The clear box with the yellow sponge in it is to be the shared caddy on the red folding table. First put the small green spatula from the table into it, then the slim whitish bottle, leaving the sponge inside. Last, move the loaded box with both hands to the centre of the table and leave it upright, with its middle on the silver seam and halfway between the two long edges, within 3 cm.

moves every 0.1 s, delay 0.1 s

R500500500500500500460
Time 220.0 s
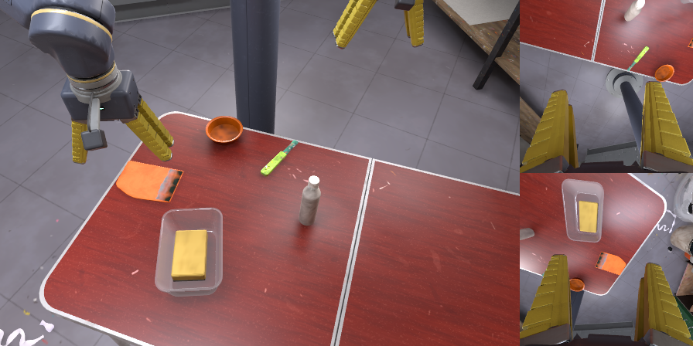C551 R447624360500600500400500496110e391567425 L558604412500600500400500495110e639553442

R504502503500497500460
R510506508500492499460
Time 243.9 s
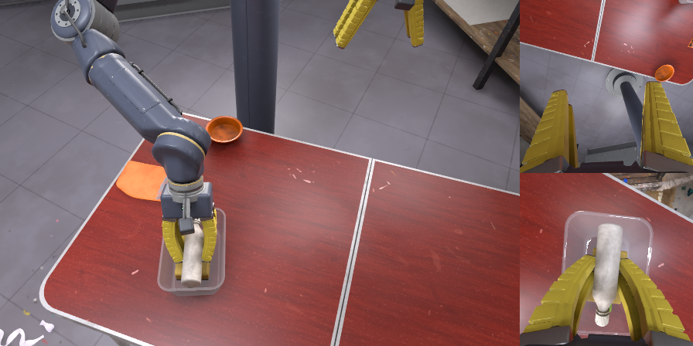C551 R470680341501591458400500497033e416608431 L558604412500600500400500495110e639553442

R501500500500500500513
hold
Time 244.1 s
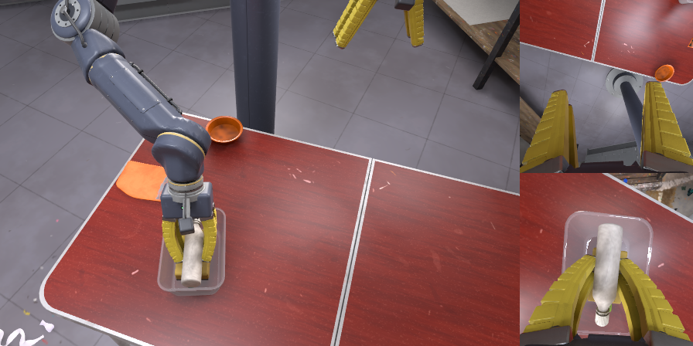C551 R470680341501591458400500497033e416608431 L558604412500600500400500495110e639553442

hold
hold
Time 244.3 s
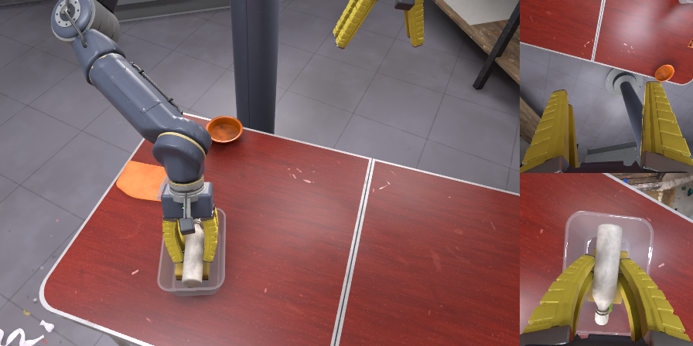C551 R470680341501591458400500497044e416608431 L558604412500600500400500495110e639553442

hold
hold
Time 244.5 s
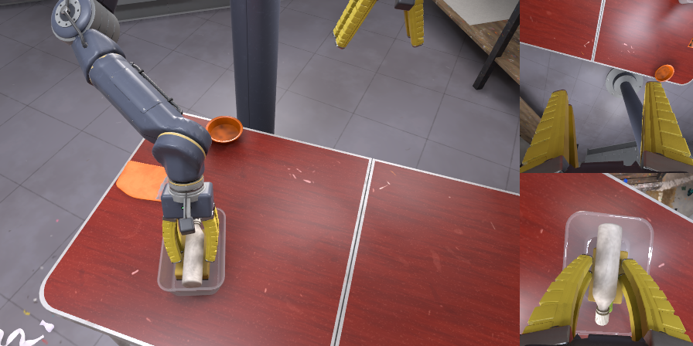C551 R470680341501591458400500497047e416608431 L558604412500600500400500495110e639553442

hold
R499495500 L494505493499500500460
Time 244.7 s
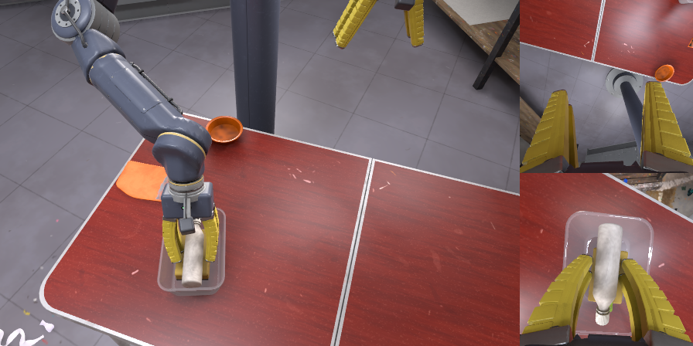C551 R470680341501591458400500497047e416608431 L558604412500600500400500495110e639553442

R499490500 L487510486497500501460
R500487500e494492496 L480515478496500501460
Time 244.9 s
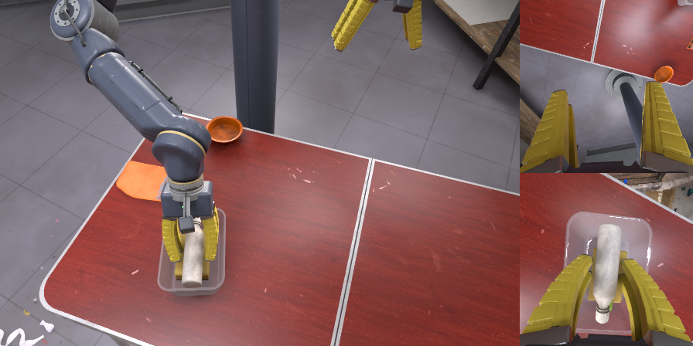C551 R470679341502591458400500497047e416608431 L556606410500600499400500495110e638553441

R501484500 L475518473495500501500
R500479500 L470522468494500501460
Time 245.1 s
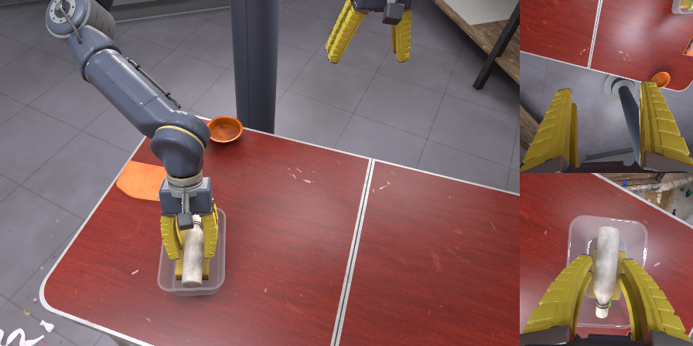C551 R471676341501591458400500497047e415607431 L552609405499600496400499495095e634555438

R496476501500500500475 L468524465493499502460
R491477506499500498500 L467525464493499502460
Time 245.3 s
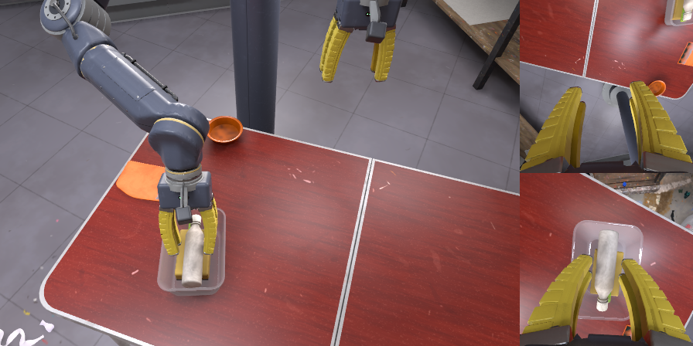C551 R470671341501591458400500497047e413605430 L545614398498600492400498495071e628558433

R486479510498500496500 L467525464493500502460
R480486514498501495500 L466525464492500502460e469522484
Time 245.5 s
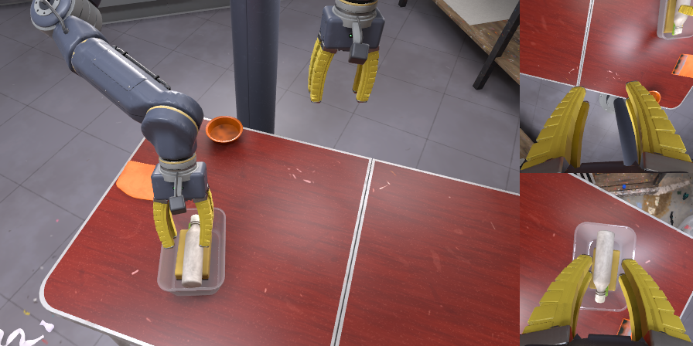C551 R468666343503590457400502497045e409603430 L538620390497599488400496495058e622562429

R478492516498500494500 L466525463492500502470e468524486
R479497515497500494500 L466525463492500502500
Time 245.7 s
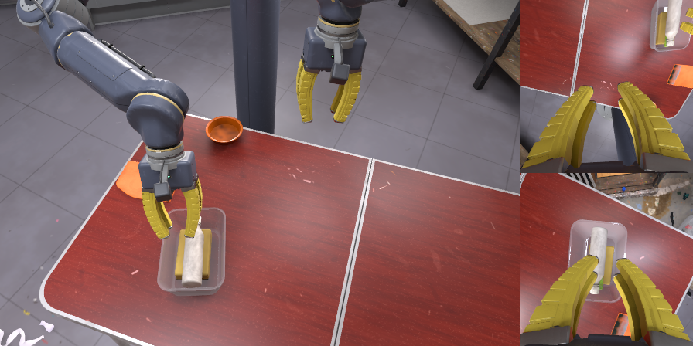C551 R464663346506589455400506497023e402603433 L530625382496598483400495495032e615566425

R481499513497500494500 L467524463492500502500
R486503510498500495500 L468525463492500502500
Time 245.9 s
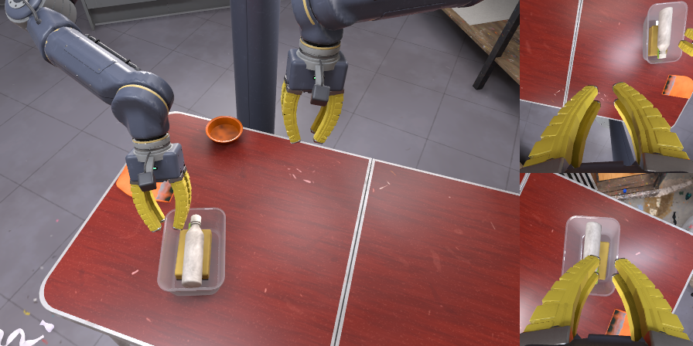C551 R459662349510587453401510497023e394604437 L523631374495597478400494495023e607571422

R489506506499500496500 L467525463492499502500
R493508502499500497500 L466525464492499502500e464513491
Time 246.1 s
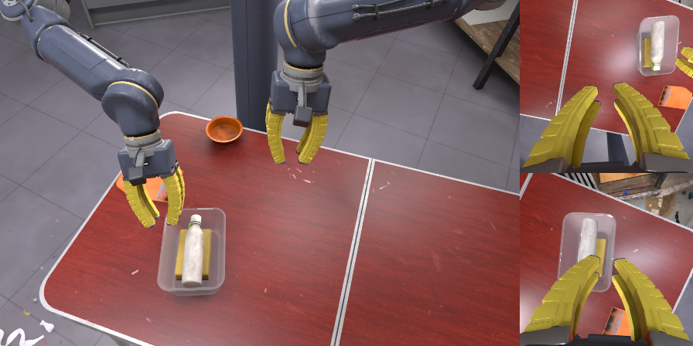C551 R456663351513586451401513497023e389605441 L516636366494596473400492495023e600575419

R496507500499500498500 L467525464492500502500e463512492
R499504500 L467526464492500502500e462511493
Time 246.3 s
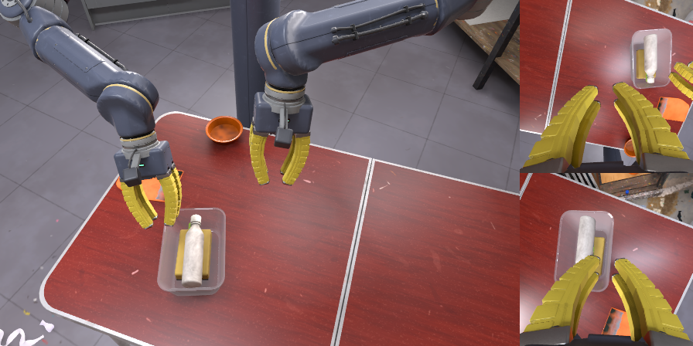C551 R455665352515586451401515497023e387606443 L509642358493595468401491495023e592578417

L468528464492500503500e461512495
L469528465491500503500e460515498
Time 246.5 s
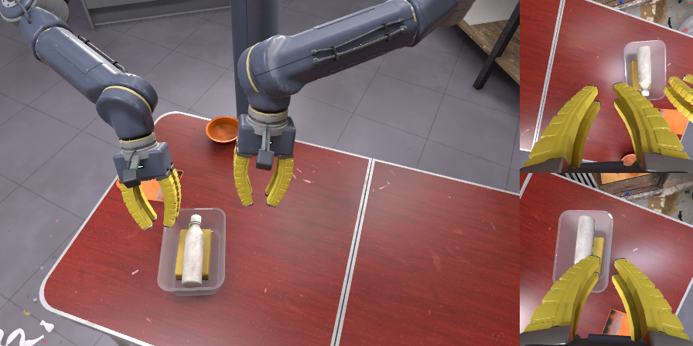C551 R455666352515586451401516497023e387606443 L502648351492593464401489496023e583580416

L471530466491500502500e458514499
L474529471492500502500e461515501
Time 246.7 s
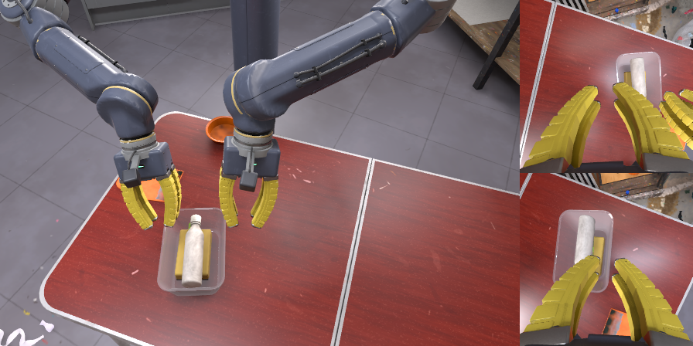C551 R455666352515586451401516497023e387606443 L495654343490591459401487496023e574583415

L479526475493499502500e466516504
R500500500 L486520482494499502500e474511504
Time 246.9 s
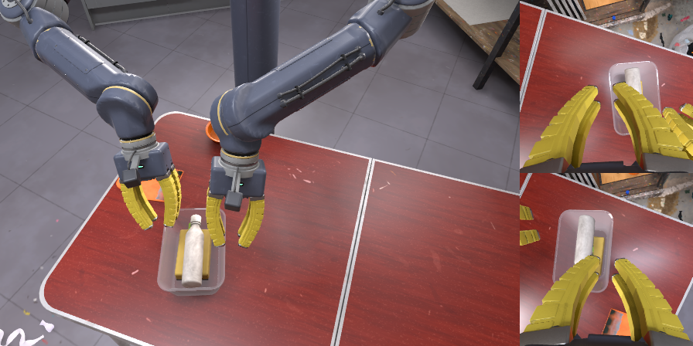C551 R455666352515586451401516497023e387606443 L490660337489588455401486497023e564586415

L490514488495500501500e483504502
L496506493e492500500
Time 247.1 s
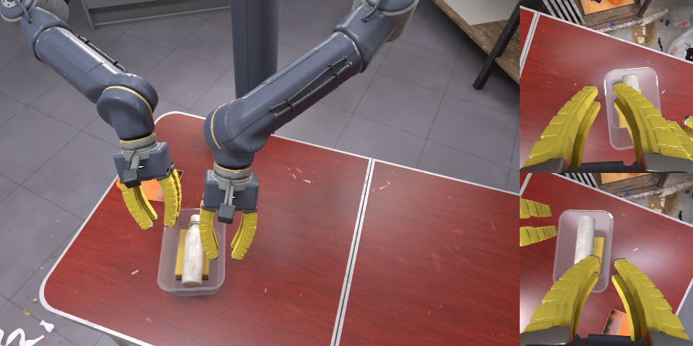C551 R455666352515586451401516497023e387606443 L487664334488587451401485497023e558588416

L499502498
hold
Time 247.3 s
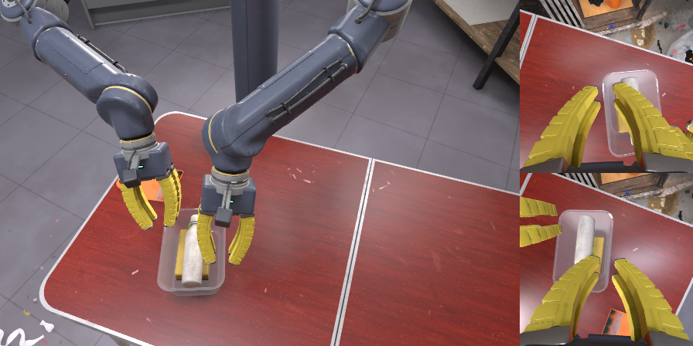C551 R455666352515586451401516497023e387606443 L486665333488586450401485497023e556589416

hold
R500507499 L500507498
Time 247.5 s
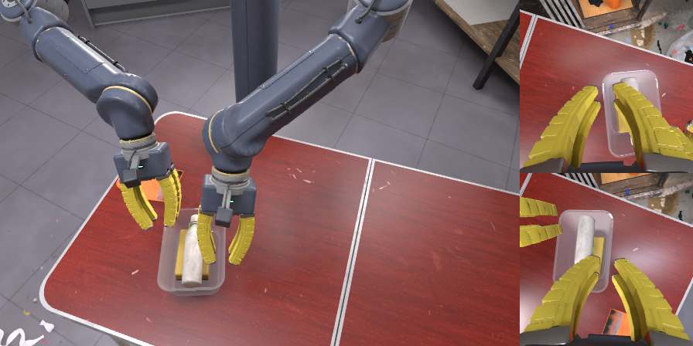C551 R455666352515586451401516497023e387606443 L486665333488586450401485497023e556589416

R500515497 L499514497
R501519496 L498518497
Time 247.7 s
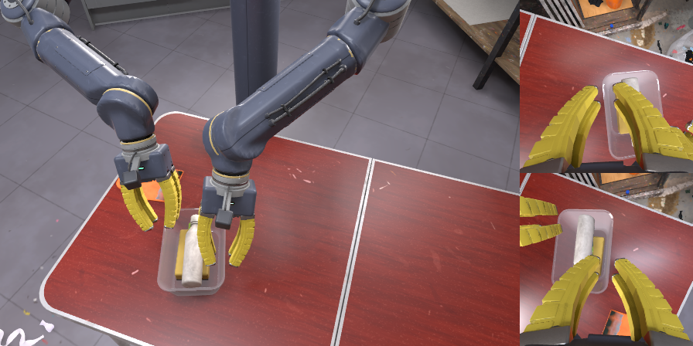C551 R455668351515586451401516497023e387607443 L486667332488586450401485497023e555589416

R501517496 L499518497
R501515497 L499515497
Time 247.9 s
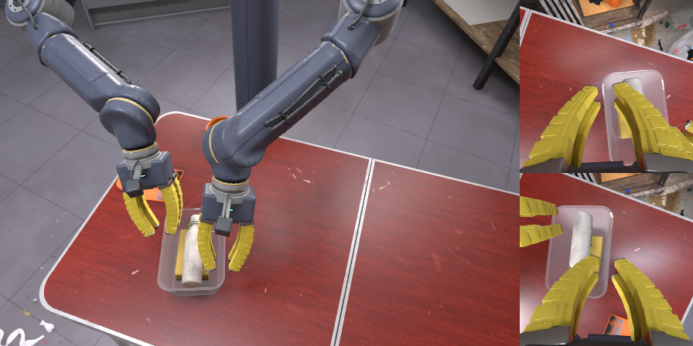C551 R455672350515586451401516497023e389608443 L486671332488586450401485497023e552591417

R500512498 L500512497499499500500
R501510499 L500511498
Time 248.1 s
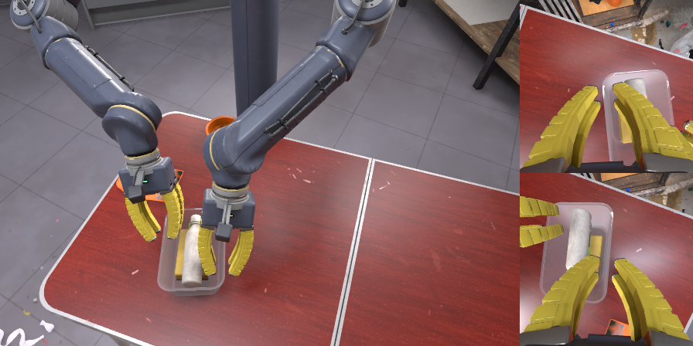C551 R455675350515586451401516497023e391610444 L486674331488586450401485497023e550593418

R500509498 L500509499
R500506499 L500505499500500500500
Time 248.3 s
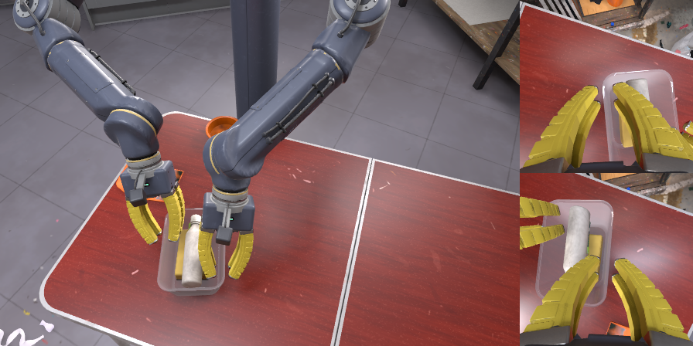C551 R455677349515586451401516497023e392611444 L486677331488586449401485497023e548595419

hold
hold
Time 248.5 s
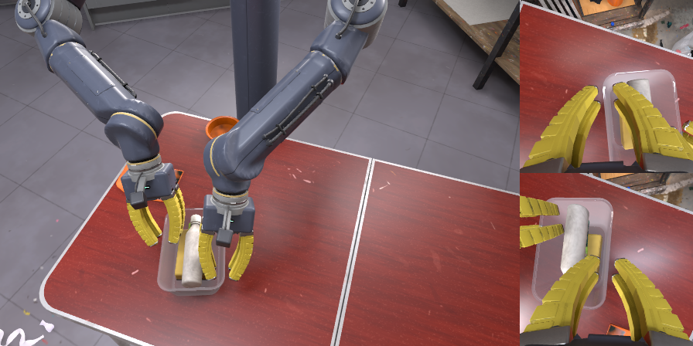C551 R455678349515586451401516497023e392611444 L486677330488586449401485497023e547596420

R501500500500500500477 L500500500500500500477
hold
R500500500
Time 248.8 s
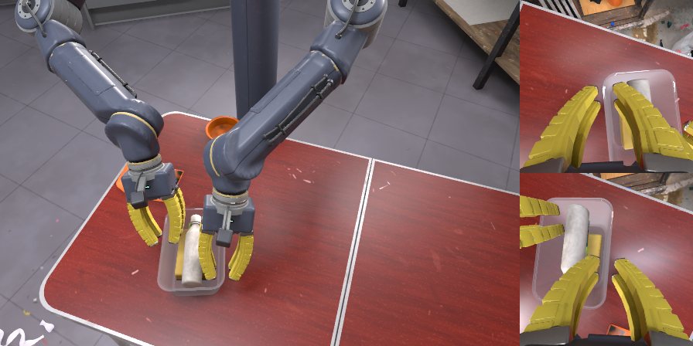C551 R455678349515586451401516497023e392612444 L486677330488586449401485497023e547596420

hold
hold
